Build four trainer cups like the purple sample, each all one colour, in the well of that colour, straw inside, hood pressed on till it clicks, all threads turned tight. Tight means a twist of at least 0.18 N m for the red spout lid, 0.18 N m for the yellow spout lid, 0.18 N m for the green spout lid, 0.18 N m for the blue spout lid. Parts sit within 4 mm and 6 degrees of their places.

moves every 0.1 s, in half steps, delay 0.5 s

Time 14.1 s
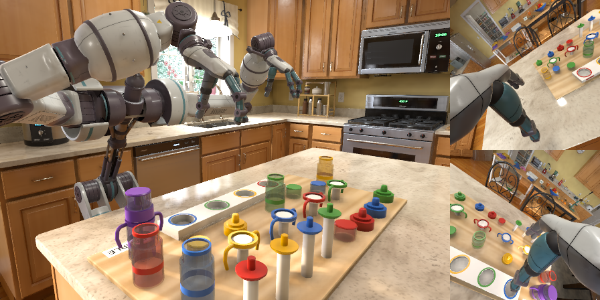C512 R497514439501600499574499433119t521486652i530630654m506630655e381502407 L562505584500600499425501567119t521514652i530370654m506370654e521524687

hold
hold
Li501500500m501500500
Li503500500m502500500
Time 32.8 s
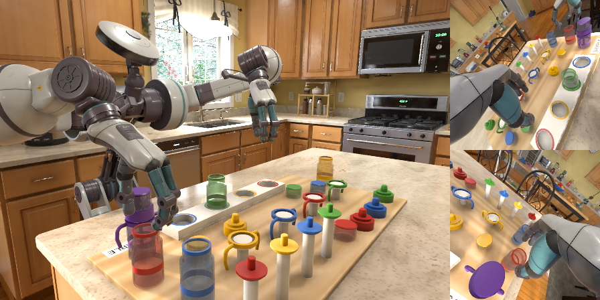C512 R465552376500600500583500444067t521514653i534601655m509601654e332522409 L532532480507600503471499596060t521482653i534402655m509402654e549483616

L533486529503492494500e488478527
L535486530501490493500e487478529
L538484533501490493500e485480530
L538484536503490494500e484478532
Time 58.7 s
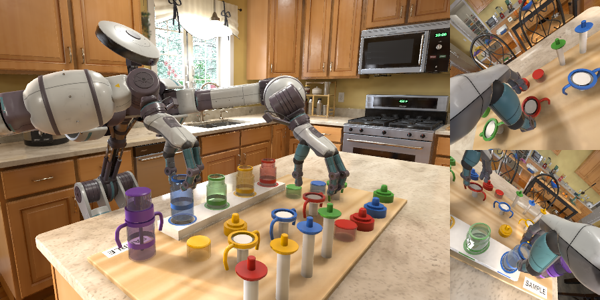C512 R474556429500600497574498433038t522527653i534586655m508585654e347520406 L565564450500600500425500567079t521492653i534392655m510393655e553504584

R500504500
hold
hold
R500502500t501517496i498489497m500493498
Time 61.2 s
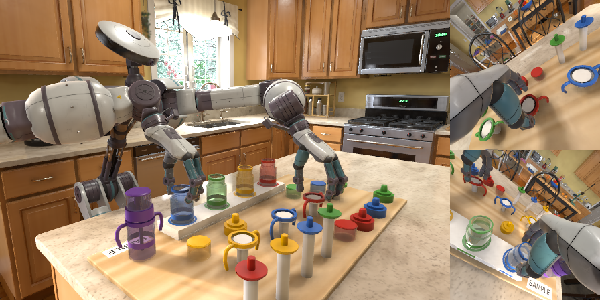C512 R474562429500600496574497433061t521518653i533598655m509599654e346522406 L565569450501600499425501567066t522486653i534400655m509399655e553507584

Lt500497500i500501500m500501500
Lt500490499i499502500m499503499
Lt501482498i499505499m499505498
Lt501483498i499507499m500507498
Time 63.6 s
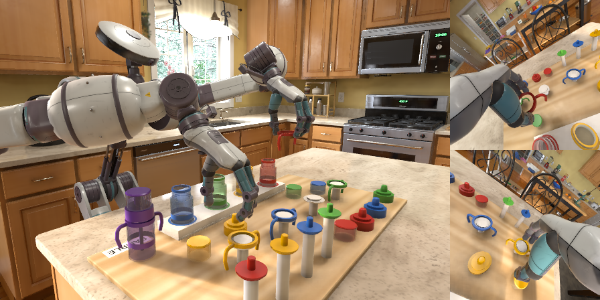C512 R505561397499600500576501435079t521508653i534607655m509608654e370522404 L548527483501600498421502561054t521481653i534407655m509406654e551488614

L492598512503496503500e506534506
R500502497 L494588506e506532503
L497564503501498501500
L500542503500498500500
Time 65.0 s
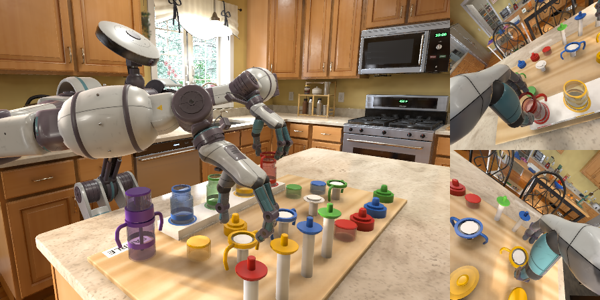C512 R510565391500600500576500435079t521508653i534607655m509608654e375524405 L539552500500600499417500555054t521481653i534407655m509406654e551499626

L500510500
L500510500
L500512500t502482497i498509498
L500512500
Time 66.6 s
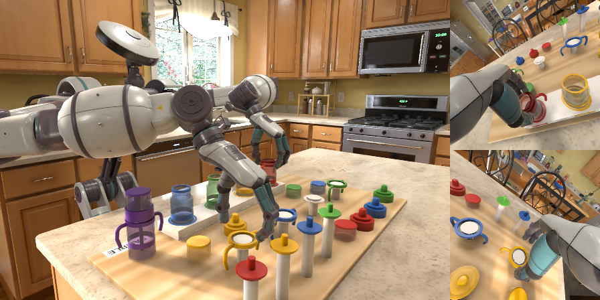C512 R511564391500600500576500435079t521508653i534607655m509608654e375524405 L539560500500600498416501553054t522481653i533407655m509406654e552502626

hold
hold
R500512500t500504500i500498500m500497500 L500502500t500490499i499505499m500505499
R500524500499500501500t500506500i500496500m500495500 Lt500499500i500501500m500501500
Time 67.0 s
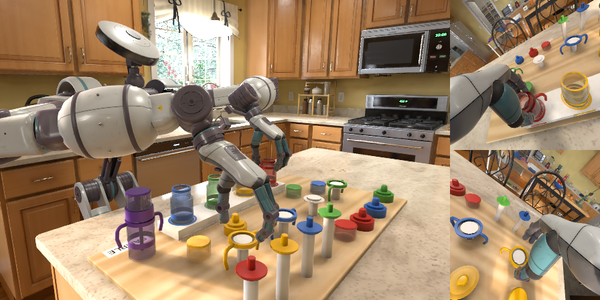C512 R510565391500600500576500435079t521508653i534607655m509608654e375524405 L539562500500600498416501554054t522481653i533407655m509406654e552503626

R500532500t500506500i500496500m500495500 Lt500501500i500499500m500499500
R501530501t500505500i500496500m500495500
R499526501t500504500i500496500m500495500 L500502500t501500500i500499500m500499500
R500516500499500499500t500504500i500495500m500495500 Lt500501500i500499500m500499500
R500508500t500504500i500495500m500495500 Lt500504500i500495500m500495500
Rt500504500i500495500m500495500 Lt500507500i500492500m500491500
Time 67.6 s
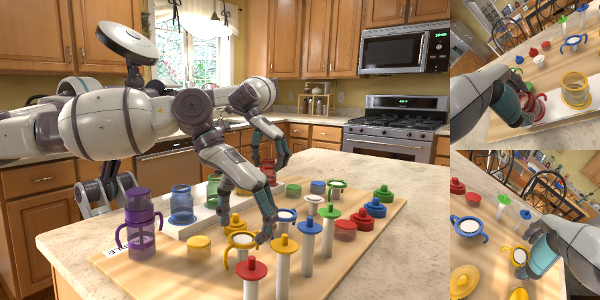C512 R510568391500600499576500435072t521512653i533604655m509604654e375526405 L539562500500600498416501553056t522482653i533406655m509406655e552503626

Rt500504500i500495500m500495500 Lt500505500i500493500
Rt500499500i500495500m500499500 Li500496500
Rt500503500i500498500m500499500
Rt501510499i500497499m500496499 Lt500499500
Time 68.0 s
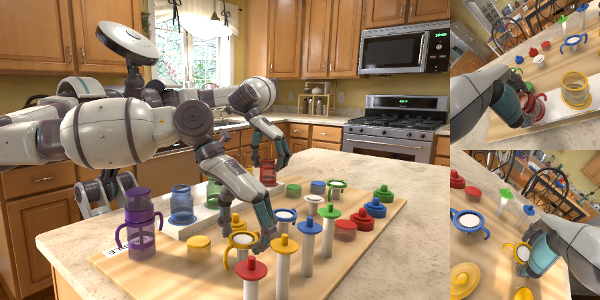C512 R511572391500600499576499435061t521517653i533599655m509598655e374528405 L539562500500600498416501554059t522484653i533404655m509404655e552503626

Rt501517498i499494499m500493498
Rt501517498i499493499m500493498
R501496499t501517498i499491499m500491498 L500496500t500501500i500498500m500498500
R503480497 L500480500t500504500i500496500m500496500
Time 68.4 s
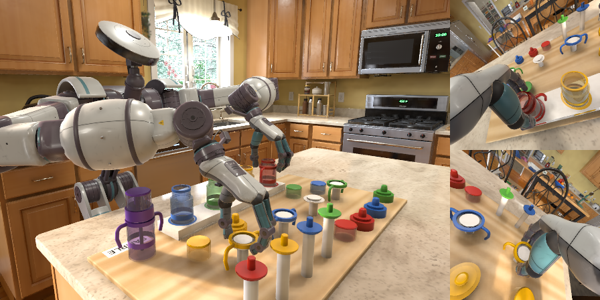C512 R511572391500600499576499435057t521517653i534594655m509595655e374528405 L539562500500600498416501554073t522489653i533396655m509396655e552503626

R507458496e511476500 L504462498500502500500m500497500
R510428493500498500500e514466500 L517440494500504500500
R514404491e517458500 L534432488500504500500
R515396495e524454501 L560452477501506499500
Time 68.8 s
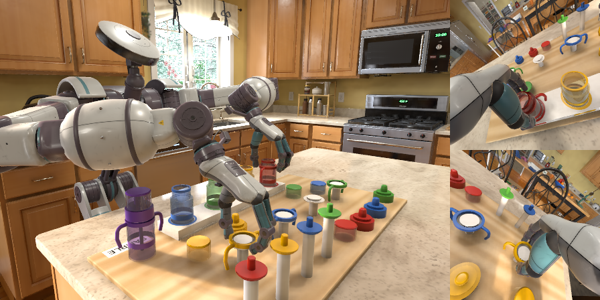C512 R510572391500600499576499435054t522520653i533595655m509594654e374528405 L539562500500600498416501554072t522488653i533396655m509396655e552503626

R517392497e530452504 L581484470501508499500e501496490
R517392502500498500500e530452506 L592510464500510500500e501504487
R517394511e530452506 L592526464500510500500
R515400528499498501500e528454508 L590536467499508499500
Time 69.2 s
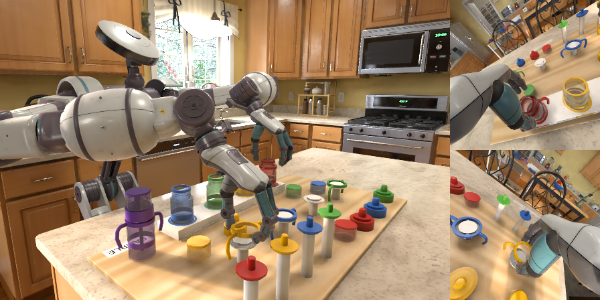C512 R512561390500600499576499436054t522520653i534594655m509593654e377522405 L541553499500600498416501555079t522492653i533393655m509393655e551499627

R514404544500498500500e530452509 L588536468499508499500
R510430570500496500500 L588538468499508499500
R505458590500496500500 L587538467499506499500
R501484603 L581538470500506497500
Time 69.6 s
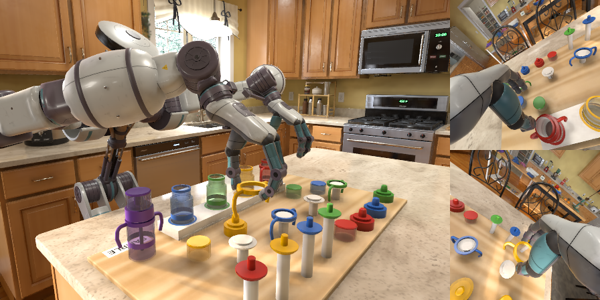C512 R515538390500600499577499436054t522520653i534594655m509593654e383512406 L558550492499600499420500560079t522492653i533393655m509393655e552499624

R498494606501498501500 L573532473498506496500
R498500609501496501500e517490505 L553522479e504510479
R499500612e521486507 L531514488499502499500e501500487
R499498612501496501500e528486508 L514506494
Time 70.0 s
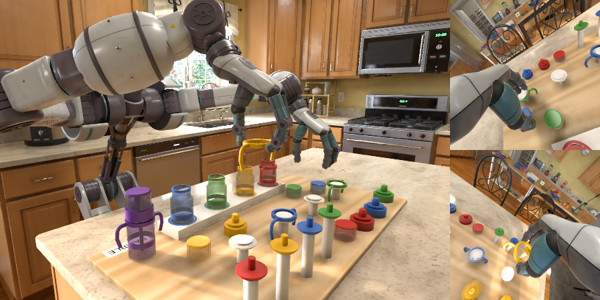C512 R518521401501600499578499438054t522520653i534594655m509593654e388504407 L577557486499600500424500565079t522492653i533393655m509393655e553504618

R497498610e534488510
R498500609501498501500e540488513
R501500609501496501500e541484515
R500506608
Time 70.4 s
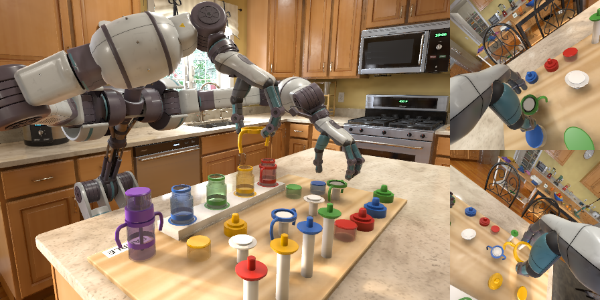C512 R518520424501600499580499439054t522520653i534594655m509593654e392502408 L591563480500600500426500567079t522492653i533393655m509393655e554506613

R498514606500496500500
R498540595500496500500
R499566576501496501500
R498590554501496501500e521534504
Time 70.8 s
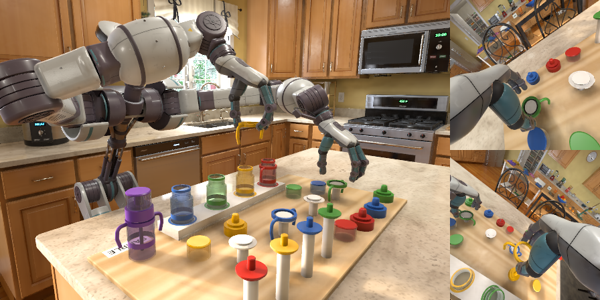C512 R517519445501600499580499441054t522520653i534594655m509593654e397500410 L592563480500600500426501568079t522492653i533393655m509393655e554506613

R499600535
R498596520501498501500
R499588510501496501500
R500564503
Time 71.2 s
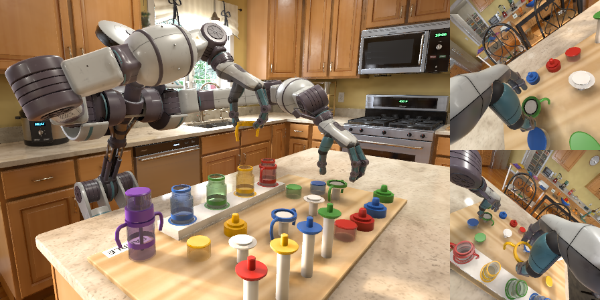C512 R517525469501600498582498443054t522520653i534594655m509593654e408501414 L592563480500600499426501568079t522492653i533393655m509393655e554506613

R499542501e493516496
R499518501e499504499
Re499502499
hold
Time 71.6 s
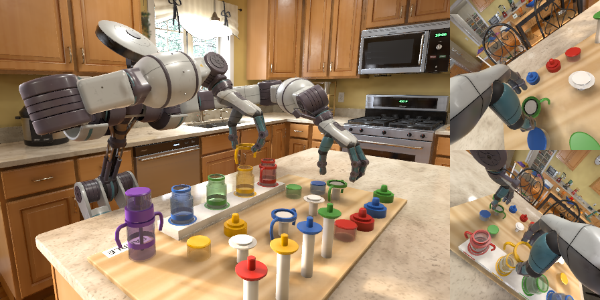C512 R517545476500600499584499445054t522520653i534594655m509593654e410511413 L592564480500600499426501568079t522492653i533393655m509393655e554506613

hold
hold
hold
hold
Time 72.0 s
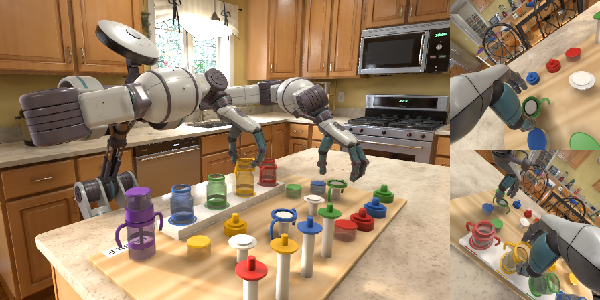C512 R517553476500600499584500446054t522520653i534594655m509593654e409514413 L592564480500600499426501568079t522492653i533393655m509393655e554507613

R500502500
R500506500
R497510500501498501500
R497510500
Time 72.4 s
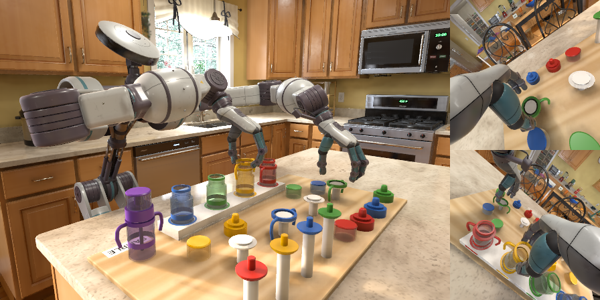C512 R517553476500600499584499446054t522520653i534594655m509593654e409514413 L592564480500600499426501568079t522492653i533393655m509393655e554506613

R499510499
R500512500
R500512500
R500510500
R500510500
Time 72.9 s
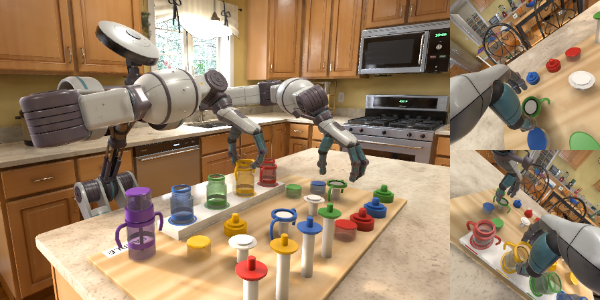C512 R517555476500600500584500446054t522520653i534594655m509593654e409515413 L592564480500600499426501568079t522492653i533393655m509393655e554506613

R500510500
R500510500
R500510500
R500510500
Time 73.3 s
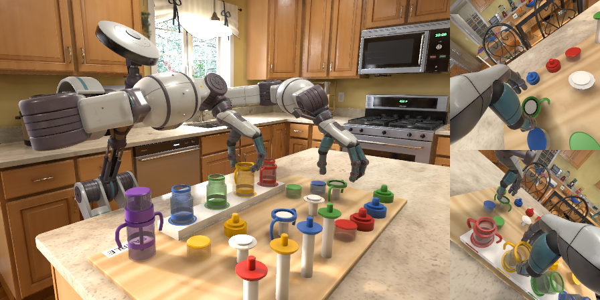C512 R517557476500600500585500447054t522520653i534594655m509593654e409516413 L592564480500600499426501568079t522492653i533393655m509393655e554506613

R500510500
R500512500
R500512500
R500510500
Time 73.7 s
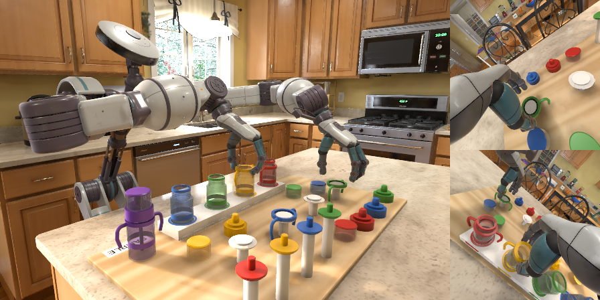C512 R517559476500600500585500447054t522520653i534594655m509593654e409518413 L592564480500600499426501568079t522492653i533393655m509393655e554506613

R500510500
R500508500
hold
hold
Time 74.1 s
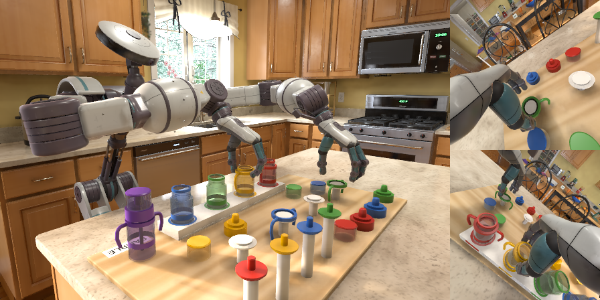C512 R517561477500600500585500447054t522520653i534594655m509593654e409519413 L592564480500600499426501568079t522492653i533393655m509393655e554506613

R500502500t500509499i500496499m500496499 L500512500t500496500i500503500m500504500
R500504500t500499500i500499500m500499500 L500524500t500495500i500505500m500505500
Ri500501500m500501500 L499532501t500495500i500505500m500505500
L500530500t500496500i500505500m500505500
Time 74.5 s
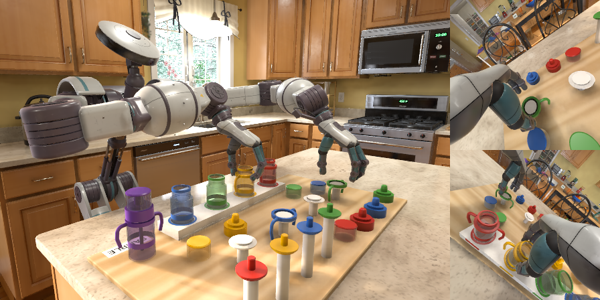C512 R517563477500600500585500447054t522520653i534594655m509593654e408520413 L592564480500600499426501568079t522492653i533393655m509393655e554506613

Rt501500500i500501500m500501500 L501526501t500496500i500505500m500505500
Rt500499500i500502500m500501500 L500516500t500496500i500505500m500505500
Rt500495500i500506500m500506500 L500508500t499496500i500505500m500505500
Rt500492500i500508500m500509500 Lt499496500i500505500m500505500
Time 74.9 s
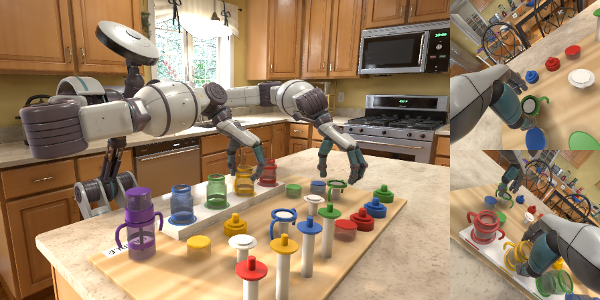C512 R517563476500600500585500447056t521518653i534595655m509594654e408520413 L592567480500600499426501568070t522487653i533397655m509397655e554508613

Rt500495500 Lt500496500i500505500m500505500
Lt500501500i500501500m500501500
Lt501494499i500502499m500502499
Lt501487498i500505499m500505498
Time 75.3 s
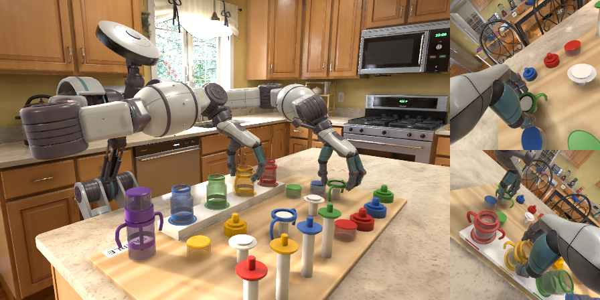C512 R517564477500600500585500447061t522516653i534598655m509597654e408521413 L592571480500600499426501568060t522483653i533403655m509403655e555510613

Lt501482498i499507499m500508498
Lt501484498
R500496500 L500496500t501483498i499509499m500509498
R500478500e500480500 L500480500
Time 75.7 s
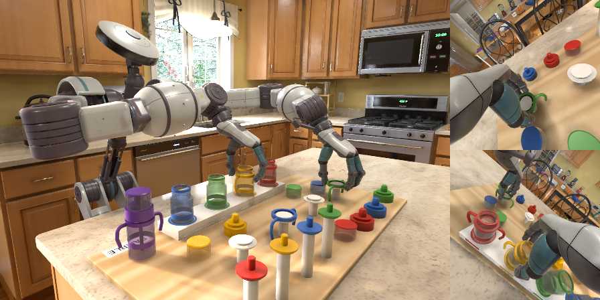C512 R517564477500600500585500447072t521511653i534604655m509604654e408521413 L592571480500600499426501568057t521483653i533406655m509406655e555510613

R500458494e501470501 L499458499
R499438472500502500500e486464495 L496428499e497466500
R496432444e467468488 L493406499500498500500e499458499
R496438414e450474483 L486392495e497452497
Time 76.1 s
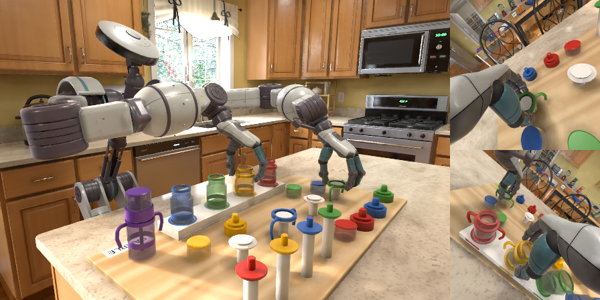C512 R517563477500600500585500447072t521511653i534604655m509604654e408520413 L592571480500600499426501568054t522480653i533406654m509406654e555510613

R493464397500502500500e439488480 L477396492
R494478387500504500500 L469398489503498500500
R496486386500506500500 L457406487
R497492387499506499500 L440420482500496500500
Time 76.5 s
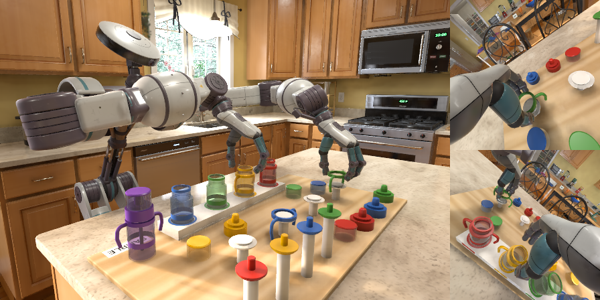C512 R517552471500600500584500446072t521511653i534604655m509604654e405513411 L591557480501600499426501567054t522480653i534406654m509406654e554504613

R497494387499506499500e452502490 L423436476500496500500e491458478
R496496386499506499500e456498491 L407458473
R494496384499506499500 L402474470501496501500
R494502387500506497500 L397486469
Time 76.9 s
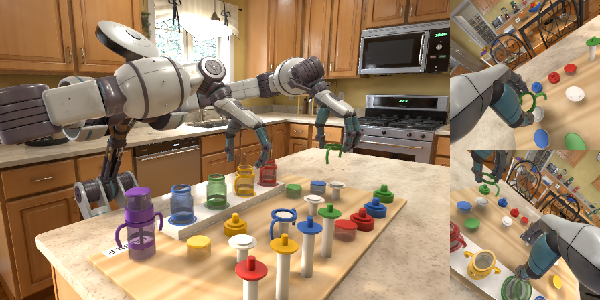C512 R515546448499600500583501444072t521511653i534604655m509604654e393512408 L584536478501600500425501566054t522480653i534406654m509407654e553495611

R496504386 L399490470500498500500
R496504386499504499500e476504496 L397490469500498500500e490472455
R494504387e483500498 L399488470501496501500e487466449
R494504387499504499500e489502497 L396486470e487470444
